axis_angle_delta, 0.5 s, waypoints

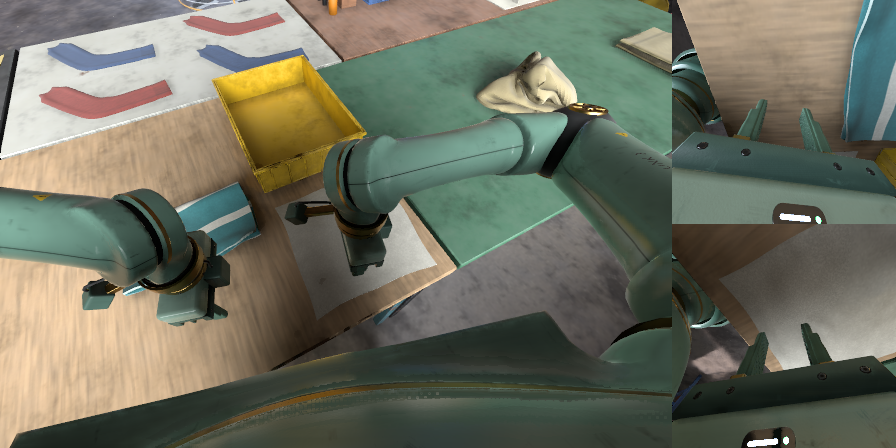R 323 -81 868, -2 0 -100, 100 0 -2, 47. L 299 152 867, -2 1 -100, 100 -1 -2, 47. Base. Camera 159 -15 1289, 48 -10 -87, -20 -98 0

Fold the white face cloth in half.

right position: 0.0 0.0 0.0; rotation: -0.87 -0.49 0.09 0.1
left position: 0.0 0.1 0.0; rotation: -0.66 -0.75 -0.03 0.1
base: -4.3 -3.9 -7.8
